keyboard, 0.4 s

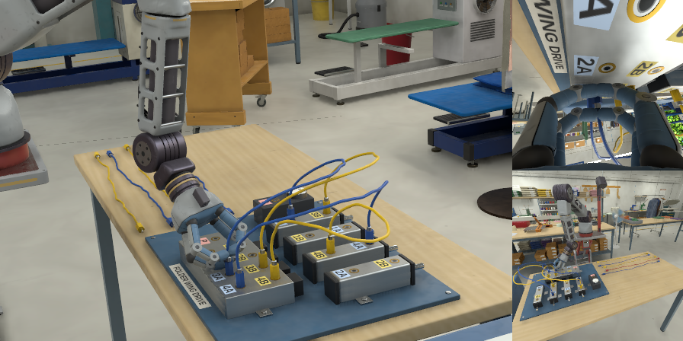R -93 602 1310, 47 71 -53, 80 -9 59, 0, tips 18 -4 131, 18 4 132, -18 7 127, -18 -8 127. Base. Camera 661, -2 31 95, 100 7 0

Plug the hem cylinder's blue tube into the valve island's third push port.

> a2 r15 w2 middle 0 1 2 ring 0 0 1
